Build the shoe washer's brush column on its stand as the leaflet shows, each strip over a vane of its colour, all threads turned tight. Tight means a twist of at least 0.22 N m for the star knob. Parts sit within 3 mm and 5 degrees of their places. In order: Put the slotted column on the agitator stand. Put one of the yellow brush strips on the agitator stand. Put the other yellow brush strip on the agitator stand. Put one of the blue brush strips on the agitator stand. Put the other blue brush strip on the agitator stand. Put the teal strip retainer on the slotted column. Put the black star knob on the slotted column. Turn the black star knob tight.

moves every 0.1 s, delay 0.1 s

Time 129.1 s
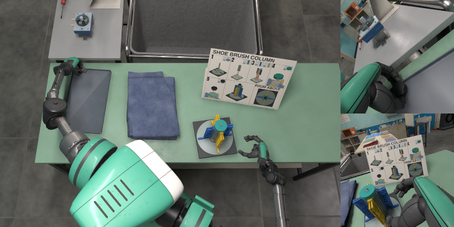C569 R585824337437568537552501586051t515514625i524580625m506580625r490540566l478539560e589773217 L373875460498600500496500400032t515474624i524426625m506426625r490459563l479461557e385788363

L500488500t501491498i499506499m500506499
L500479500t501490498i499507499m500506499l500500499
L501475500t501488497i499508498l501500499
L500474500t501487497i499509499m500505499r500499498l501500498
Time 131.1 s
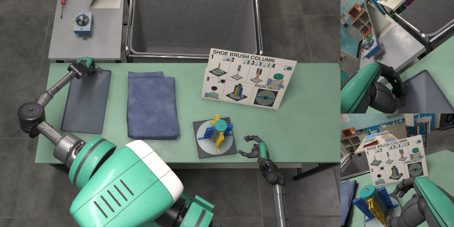C569 R585824337437568537552501586051t515514625i524580625m506580625r490540566l478539560e589773217 L400854447498600500500500400028t515472624i524428626m506430625r490457556l478458551e370772351

L553487472499498500500
L553487472499497500500
L553487472
L553487473500498499500
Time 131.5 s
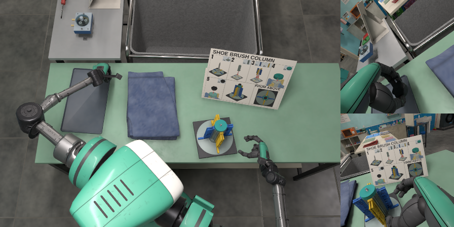C569 R585824337437568537552501586051t515514625i524580625m506580625r490540566l478539560e589773217 L426848433498600501504501400028t515472624i524428625m506430625r490457556l478458551e370771351

L553488473500498500500t504469488i497519495m500514495
L553488473499497500500e515505520
L553487472t503470488i498518495m500513495e521504523
L552485473500498500500
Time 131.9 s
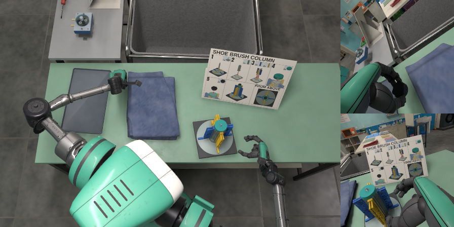C569 R585824337437568537552501586051t515514625i524580625m506580625r490540566l478539560e589773217 L449842422498600501508501400028t516472624i524428625m506430625r490457556l478458551e377773359

L552488472499498501500t503471489m499513496
L553487473500498500500
L553487473500498500500
L552487473500498500500t503472490m500512496e545505526
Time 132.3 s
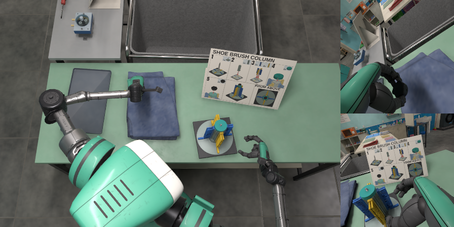C569 R585824337437568537552501586051t515514625i524580625m506580625r490540566l478539560e589773217 L469838412498600501511501401028t515472624i525428625m506430625r490457556l478458551e387776367

L552487473500497500500i497517496e551502525
L552487473t503473490
L552488473499498500500
L553487473499498500500
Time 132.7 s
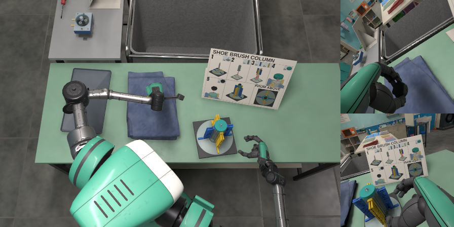C569 R585824337437568537552501586051t515514625i524580625m506580625r490540566l478539560e589773217 L494832399498600501515501401028t515472624i524428626m506430625r490457556l478458551e413779379

L553487472500498500500
L553487472500498500500e562491503
L553487472500498500500e562473499
L552487473500498500500e562462493
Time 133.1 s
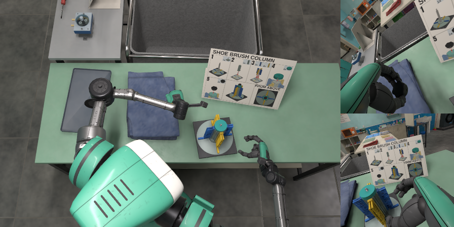C569 R585824337437568537552501586051t515514625i524580625m506580625r490540566l478539560e589773217 L514827388498600501518501402028t515472624i524428626m506430625r490457556l478458551e433779381

L552487473500498500500e559458486
L551487473500497500500e558468479
L552486473e555483474
L551488473500498500500e551498471
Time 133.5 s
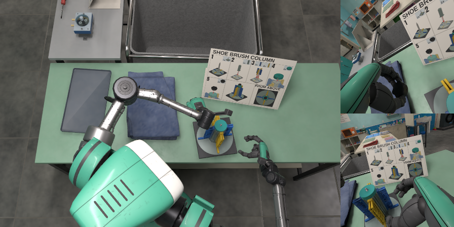C569 R585824337437568537552501586051t515514625i524580625m506580625r490540566l478539560e589772217 L537821377497600501522502403028t515472624i524428626m506430625r490457556l478458551e459763375

L549490474500498499500e548505468
L542495478500498499500
L532499483
L520505489
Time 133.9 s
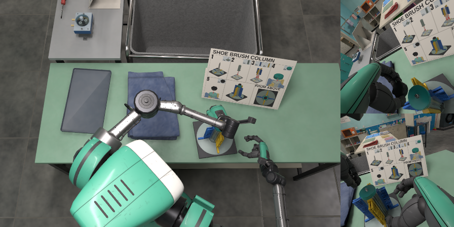C569 R585824337437568537552501586051t515514625i524580625m506580625r490540566l478539560e589773217 L558818365497600501525501403028t515472624i524428626m506430625r490457556l478458551e483764359

L510506495501500499500
L503505500t502477492i498515496m500510497r500499499
Lt502481494i498513497m500507498
L500501500
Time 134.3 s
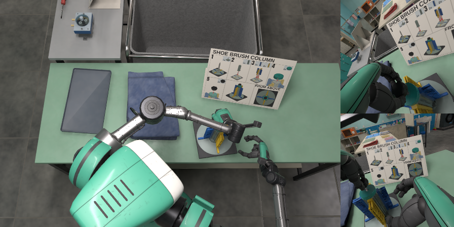C569 R585824337437568537552501586051t515514625i524580625m506580625r490540566l478539560e589773217 L561820364497600501525502403028t515473624i524428626m506430625r490457556l478458551e485765356

Lt502480494
Lt502479493i499514496m500508497
Lt502477493i499515496m500509497
L499499500500500502500t502476492i498515496
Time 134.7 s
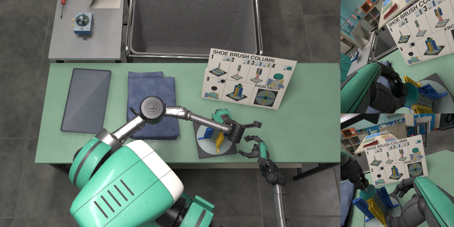C569 R585824337437568537552501586051t515514625i524580625m506580625r490540566l478539560e589773217 L561820364498600502525502403029t515473624i524428625m506430625r490456556l478458551e485766356

L499500499500499503500
L500500498500499503500t503476492
L500501498500500503500
L500502499
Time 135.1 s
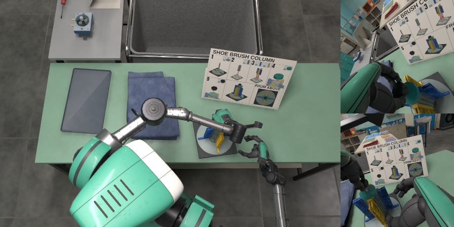C569 R585824337437568537552501586051t515514625i524580625m506580625r490540566l478539560e589773217 L561820364494600501526503403029t515473624i523428625m506430625r490456556l478458551e487766355

L500503500
hold
hold
hold
hold
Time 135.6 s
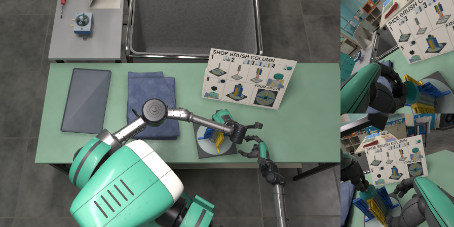C569 R585824337437568537552501586051t515514625i524580625m506580625r490540566l478539560e589773217 L561821364493600501526503403029t515473624i523428625m506430625r490456556l478458551e487766354

L499499500
L499501500
L499502500
L500504500
L500505500
L500505500
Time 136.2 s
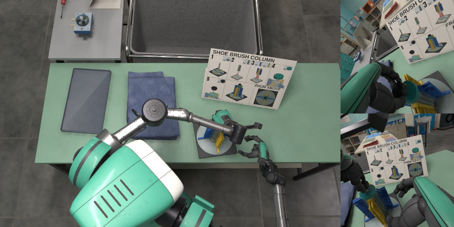C569 R585824337437568537552501586051t515514625i524580625m506580625r490540566l478539560e589773217 L561822364493600502526503403029t515473624i523428625m506430625r490456556l478458551e487767354

L500506500t503473490i498517495m500511496
L500506500t503470489i498518495m500513496
Lt504467487i498520495m500514495
hold
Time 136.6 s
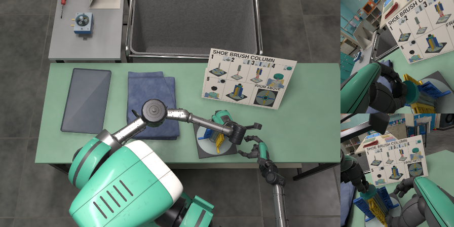C569 R585824337437568537552501586051t515514625i524580625m506580625r490540566l478539560e589773217 L560823364493600502526504403028t515473624i523428625m506430625r490456556l478458551e487767354

hold
L501502500
L501499500
L501498500
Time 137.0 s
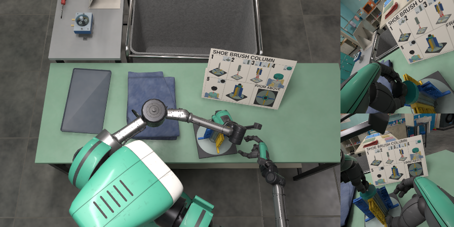C569 R585824337437568537552501586051t515514625i524580625m506580625r490540566l478539560e589773217 L560822364493600502526504403028t515473624i524428626m506430625r490456556l478458551e487767354

L501498500
L501500500t504475492i498515496m500510497
L500502500t503479494i498514497m500508498
L499503500i498513497
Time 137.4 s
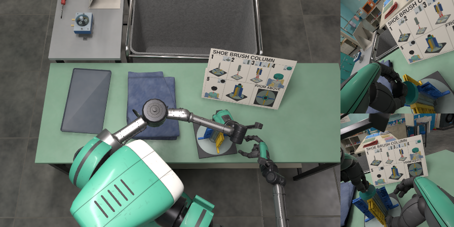C569 R585824337437568537552501586051t515514625i524580625m506580625r490540566l478539560e589773217 L561822364493600501526503403028t515473624i524428626m506430625r490456556l478458551e487767354

L500504500
L500504500
L500503499t503479494m500508498
Lt503476492i499515496m500509497
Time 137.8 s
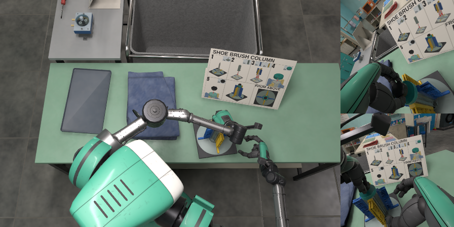C569 R585824337437568537552501586051t515514625i524580625m506580625r490540566l478539560e589773217 L561824364493600502526503403029t515473624i523428626m506430625r490456556l478458551e487768354

Lt504473490i498517495m500511496
Lt504470489i498518495m500513496
Lt504469488i498519495
L500502499500501500500t504467487i498520494m499514495
L500502499500508500500
L499502499500516500500t504468487
L499502500500526500500t504469488m500513495e479501522
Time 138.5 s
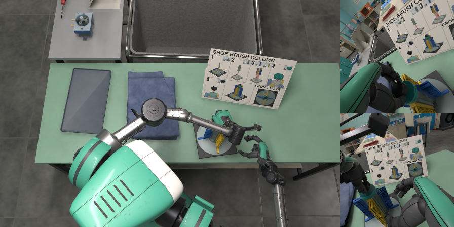C569 R585824337437568537552501586051t515514625i524580625m506580625r490540566l478539560e589773217 L561824364493600503515504401028t515472624i524428626m506430625r490456556l478458551e485767357

L499502499499535500500e473507527
L499501499499543500500e467508530
L499501499500548500500t504471489i497519495m500512496
L499501499500550500500
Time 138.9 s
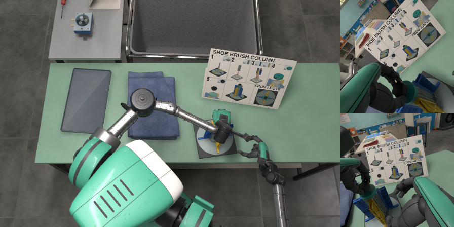C569 R585824337437568537552501586051t515514625i524580625m506580625r490540566l478539560e589773217 L560824364495600506457503410028t516472624i524428626m506430625r490456556l478458551e472769369

L499501499500550500500e458499524
L498501499500550500500
L498501499500550499500
L499501498499548499500
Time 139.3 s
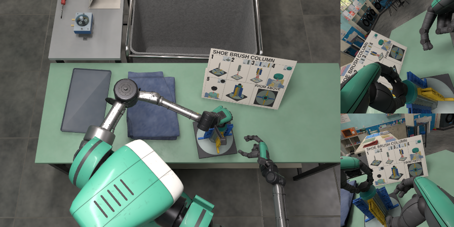C569 R585824337437568537552501586051t515514625i524580625m506580625r490540566l478539560e589773217 L560824365500600508408503461028t516472624i523428626m506430625r490456556l478458551e456770377

L499501498499545500500e482504506
L499500498500543500500
L500500498500542499500
L500500499499543499500
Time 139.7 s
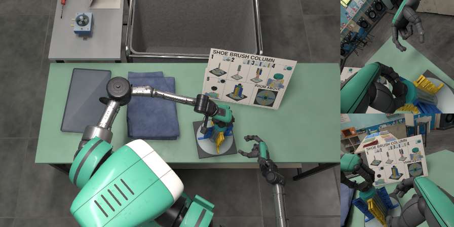C569 R585824337437568537552501586051t515514625i524580625m506580625r490540566l478539560e589773217 L561824366503600507401502516028t515472624i523428626m506430625r490456556l478458551e452771379

L500500499500545500500
L500500499500548500500
L501500499500549500500t503471489
L501500499500547500500
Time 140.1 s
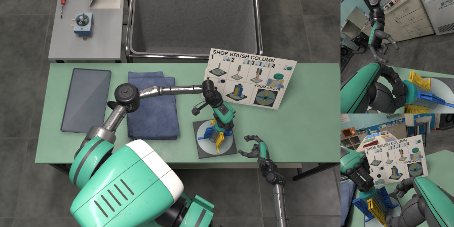C569 R585824337437568537552501586051t515514625i524580625m506580625r490540566l478539560e589773217 L561824366507600502440503580028t516472624i523428626m506430625r490456556l478458551e464779373

L501500499500542500500e550488468
L501500499500532500500t502471489i499519495
L500500499500517501500
L499500499501506501500t502472489
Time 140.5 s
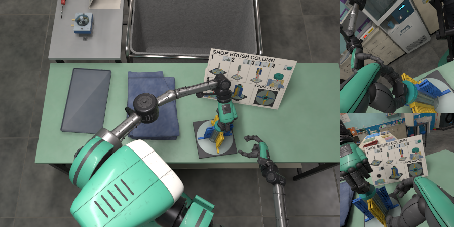C569 R585824337437568537552501586051t515514625i524580625m506580625r490540566l478539560e589773217 L561824365507600497482504598028t515473624i524428626m506430625r490456556l478458551e481775361

Lt503472490i498518495m500511496
hold
R499499500501499499500t500496500i500504500m500504500 Lt502481495i498511498m500507498
R499498501502497497500t500492500i500508500m500508500 Lt501495499i500503500m500502500
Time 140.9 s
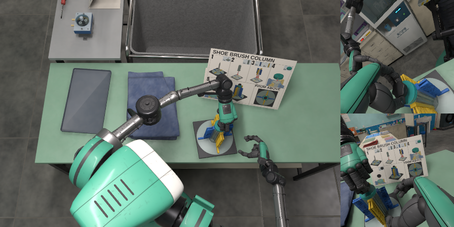C569 R585824337437568537552501586051t515514625i524580625m506580625r490540566l478539560e589773217 L561824365507600498483504599028t514473624i524429626m506430625r490456556l478458551e481775360

R498497502504494495500i500507500 Lt500501500i500499500m500499500
R495495504507489491500 L499500500500500500500t500501500i500498500m500498500
R494493506510484487500 L500499500t500501500i500498500m500498500
R493491508512480485500 L500496500t500501500i500497500m500497500
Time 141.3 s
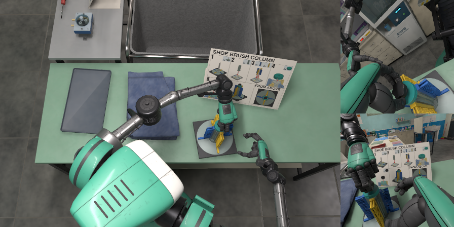C569 R584823338439571535540489591066t515506625i524587625m506587625r490540566l478539560e590772218 L561824365507600498483503599033t514476625i524427626m506429625r490456556l478458551e481775360

R492490508513478483500 L500491500t501508500i500494500m500494500r500501502l500501501
R491490508513476482500 L499485500500499500500t501515499i500489499m500489499r500504504l501503503e497490504
R491490508513475483500e507494520 L497481501500497500500t501514500i500490500m500489500r500502504l501502506
R491490509512475484500 L494480504499493498500i500494500m500493500r500501507l501501504
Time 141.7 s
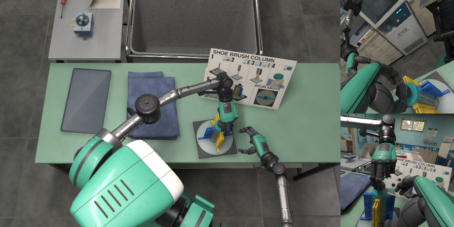C569 R581818342448580529496464593066t515506625i524587625m506587625r490540566l478539560e594769227 L561818365507600498481503598055t515488624i524417625m506418625r490460559l478460554e480772362

R491491509511474484500 L490483508497488497500t500503500i500499500r500500505l500500503
R491489510511473484500 L485486512495481495500r500501504l500500502
R491490510510473484500e506498528 L480492514493476494500r500500502e445509531
R490490509509473485500e506501529 L477496515491472493500r500500502l500500502e439512527
